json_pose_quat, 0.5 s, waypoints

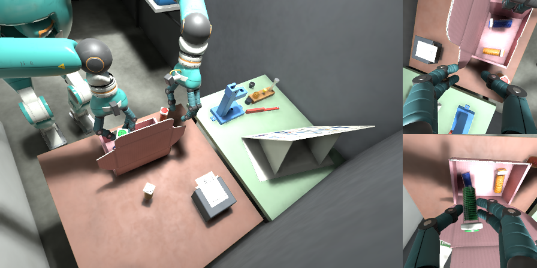R 635 25 145, 25 2 -97, 7 100 4, 22, tips 0 -20 145, 12 19 147, -12 19 147. L 690 197 189, 26 -25 -93, -96 -10 -25, 40, tips 0 29 146, 12 -28 147, -12 -28 147. Base. Camera 966 -129 727, -27 50 -82, 65 72 23
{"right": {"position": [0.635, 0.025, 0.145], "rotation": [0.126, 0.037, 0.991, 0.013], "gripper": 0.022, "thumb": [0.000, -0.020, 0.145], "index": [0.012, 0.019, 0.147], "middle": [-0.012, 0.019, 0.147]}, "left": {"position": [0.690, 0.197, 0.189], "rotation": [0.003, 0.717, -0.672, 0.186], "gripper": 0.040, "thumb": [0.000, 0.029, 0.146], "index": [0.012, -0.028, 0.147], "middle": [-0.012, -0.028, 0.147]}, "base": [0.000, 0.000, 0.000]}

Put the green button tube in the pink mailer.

{"right": {"position": [0.632, 0.080, 0.102], "rotation": [0.038, 0.089, 0.995, -0.001], "gripper": 0.007, "thumb": [0.000, -0.014, 0.143], "index": [0.012, 0.015, 0.145], "middle": [-0.012, 0.015, 0.145]}, "left": {"position": [0.718, 0.189, 0.185], "rotation": [0.027, 0.646, -0.742, 0.179], "index": [0.012, -0.029, 0.147]}}
